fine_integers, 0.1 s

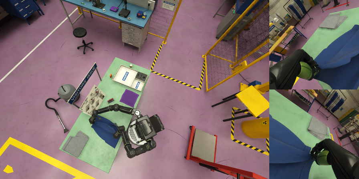R 659 -386 101, 0 0 -100, 87 49 0, 0, tips 15 51 122, 23 61 126, 4 63 123, -13 59 121, -27 60 110. L 419 -82 191, -2 -1 -100, -92 -38 2, 0, tips 18 -35 124, 21 -49 125, 5 -45 125, -13 -47 122, -28 -49 109. Base. Camera 329 43 1893, -22 -35 -91, -91 40 7
65850,-38561,10060,15811,27119,27,0,1492,5076,12153,2312,6070,12556,387,6284,12333,-1251,5878,12117,-2716,6001,10960,41943,-8185,19116,25978,-17363,-199,0,1771,-3531,12352,2132,-4937,12535,478,-4521,12478,-1260,-4721,12171,-2800,-4904,10918,0,0,0

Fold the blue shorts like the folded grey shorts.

66461,-38035,9411,15808,27094,42,0,1970,7805,10385,2014,4049,11733,412,5861,12180,-1246,5940,12114,-2712,5996,10961,43129,-6946,17179,26048,-17096,-311,0,2024,-6902,10710,1822,-2738,11409,551,-3615,11955,-1254,-4765,12170,-2793,-4901,10919,0,-1,0
